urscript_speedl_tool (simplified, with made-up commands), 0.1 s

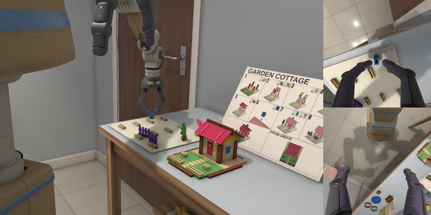R -43 31 436, 0 100 0, 34 0 94, 126, tips 0 -74 146, 0 74 147. L -30 382 1283, 0 100 0, 95 -1 31, 23, tips 0 20 146, 0 -19 147. Base. Camera 417, 1 28 96, 100 -3 0

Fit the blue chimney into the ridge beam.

right: speedl(in_tool([0.000, 0.000, 0.000, 0.00, 0.00, 0.00]), a=5)
right: rq_move(0)
right: set_thumb([0.000, 0.000, 0.000])
right: set_index([0.000, 0.000, 0.000])
left: speedl(in_tool([-0.004, 0.009, 0.039, 0.00, 0.00, 0.00]), a=5)
left: rq_move(209)
left: set_thumb([0.000, 0.000, 0.000])
left: set_index([0.000, 0.000, 0.000])
set_base([0.000, 0.000, 0.00])
